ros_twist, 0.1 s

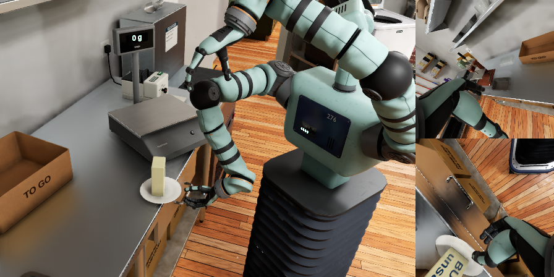R 403 -209 912, 72 -70 -5, -4 4 -100, 26, tips 13 20 104, 17 59 105, 3 59 105. L 506 -7 1419, 0 0 -100, -100 0 0, 81, tips 13 10 103, 18 -89 104, 3 -90 105. Camera 915 535 1701, -52 -67 -53, -82 57 8

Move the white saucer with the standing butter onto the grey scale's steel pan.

right_twist: {linear: {x: 0.044, y: -0.051, z: -0.006}, angular: {x: 0.00, y: 0.00, z: 0.00}}
right_gripper: {position: 0.026}
right_thumb: {thumb_x: 0.000, thumb_y: 0.000, thumb_z: 0.000}
right_index: {index_x: 0.000, index_y: 0.000, index_z: 0.000}
right_middle: {middle_x: 0.000, middle_y: 0.000, middle_z: 0.000}
left_twist: {linear: {x: 0.001, y: 0.004, z: 0.000}, angular: {x: 0.00, y: 0.00, z: 0.00}}
left_gripper: {position: 0.081}
left_thumb: {thumb_x: 0.000, thumb_y: 0.000, thumb_z: 0.000}
left_index: {index_x: 0.000, index_y: 0.000, index_z: 0.000}
left_middle: {middle_x: 0.000, middle_y: 0.000, middle_z: 0.000}
